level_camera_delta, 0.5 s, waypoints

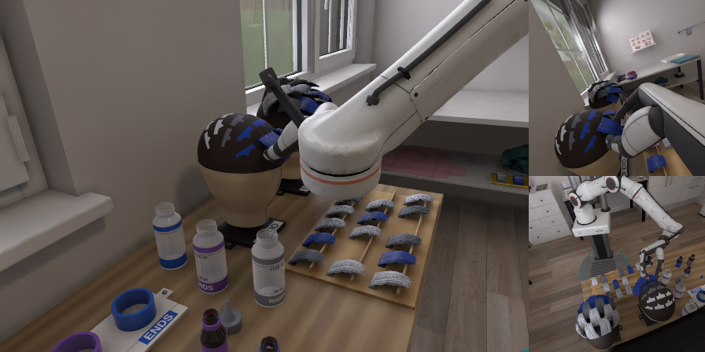R 23 218 644, -53 50 69, 70 -20 69, 19, tips 21 39 177, 22 95 178, 9 64 89, -14 61 79, -31 59 72. Base. Camera 449, -2 39 92, 100 4 0

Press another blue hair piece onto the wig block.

R535473462487499488504t500496500i500502500m500499507r500497504l501498505
